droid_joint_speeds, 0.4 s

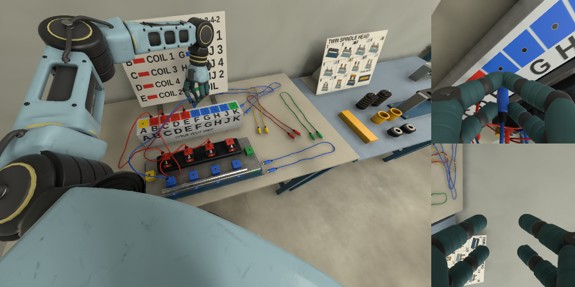R joints 70 97 -55 115 145 -35 -52, 510 -290 1238, 70 69 -21, 8 21 97, 30, tips 19 -23 131, 19 23 131, -19 23 131, -19 -23 131. L joints 106 43 -114 74 111 -96 113, 502 294 987, -29 2 -96, -8 -100 0, 0, tips 19 4 129, 19 -5 130, -19 -12 131, -19 11 131. Torso joints 706. Base. Head 25 58. Camera 116 28 1391, 48 22 -85, 42 -91 0

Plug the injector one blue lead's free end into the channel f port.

[0.00, 0.01, 0.00, 0.00, 0.01, 0.00, 0.00, 0.73, 0.000, 0.000, 0.000, 0.000, 0.000, 0.000, 0.000, 0.000, 0.000, 0.000, 0.000, 0.000, -0.12, -0.02, -0.01, -0.06, -0.02, 0.08, -0.03, 1.00, 0.000, 0.000, 0.000, 0.000, 0.001, -0.003, 0.000, 0.001, -0.003, 0.000, -0.002, -0.003, 0.000, 0.000, 0.000, 0.000, 0.00, 0.00]
